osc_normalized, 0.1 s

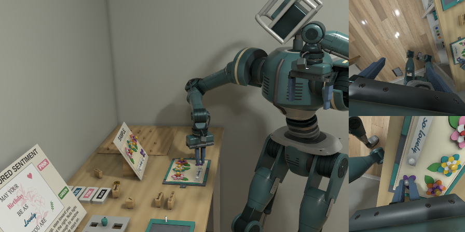R 291 -280 23, 0 -2 -100, 94 -35 0, 12. L 317 240 408, 0 0 -100, 0 -100 0, 110. Base. Camera 1398 903 790, -60 -73 -33, -76 65 -4

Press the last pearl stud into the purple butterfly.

[0.000, 0.000, 0.025, -0.006, 0.002, 0.003, 0.60, 0.000, 0.000, 0.000, 0.000, 0.000, 0.000, -1.00, 0.000, 0.000, 0.000]
